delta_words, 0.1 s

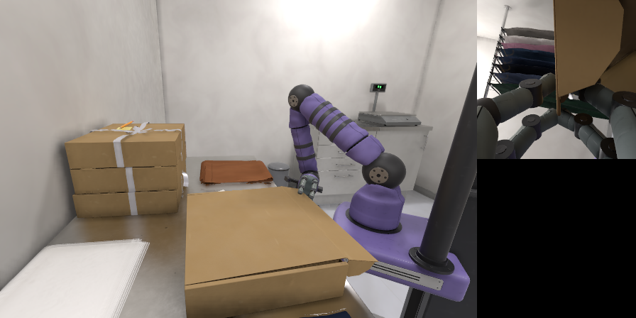R 222 325 658, -36 -11 -93, -21 98 -3, 0, tips 18 -5 144, 18 8 144, -18 5 146, -18 -4 145. Camera 398, 1 30 95, 100 -2 0

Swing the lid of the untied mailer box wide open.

R left 15 up 10 near 3 tipaway 2 tipright 9t500513493i500481490m500476486r500523487
